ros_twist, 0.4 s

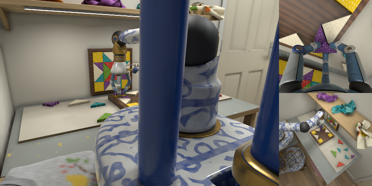R 603 -68 72, 0 1 -100, 1 100 1, 29, tips 0 -24 147, 18 11 146, -19 11 146. Base. Camera -238 275 339, 84 -45 -29, -47 -88 2

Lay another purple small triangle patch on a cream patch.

twist: {linear: {x: 0.044, y: -0.226, z: -0.001}, angular: {x: -0.01, y: -0.01, z: 0.53}}
gripper: {position: 0.014}
thumb: {thumb_x: 0.000, thumb_y: 0.000, thumb_z: 0.000}
index: {index_x: -0.001, index_y: 0.003, index_z: 0.002}
middle: {middle_x: 0.000, middle_y: 0.000, middle_z: 0.000}
cmd_vel: {linear: {x: 0.000, y: 0.000}, angular: {z: 0.000}}
